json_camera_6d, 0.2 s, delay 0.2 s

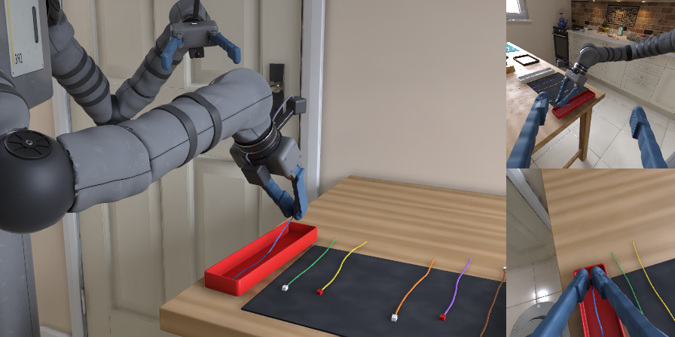R 70 66 979, 37 64 67, 80 15 -58, 3. L -102 -218 1148, 17 51 -84, -98 12 -13, 124. Camera 371, 0 -97 -25
{"right": {"position": [0.070, 0.066, 0.979], "rotation": [0.474, -0.753, 0.457, 0.800, 0.152, -0.580], "gripper": 0.003}, "left": {"position": [-0.102, -0.218, 1.148], "rotation": [-0.029, -0.850, -0.526, -0.984, 0.117, -0.133], "gripper": 0.124}}

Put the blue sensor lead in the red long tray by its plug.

{"right": {"position": [0.070, 0.102, 0.995], "rotation": [0.473, -0.754, 0.455, 0.799, 0.149, -0.583], "gripper": 0.000}, "left": {"position": [-0.102, -0.218, 1.148], "rotation": [-0.029, -0.850, -0.526, -0.984, 0.116, -0.133], "gripper": 0.124}}
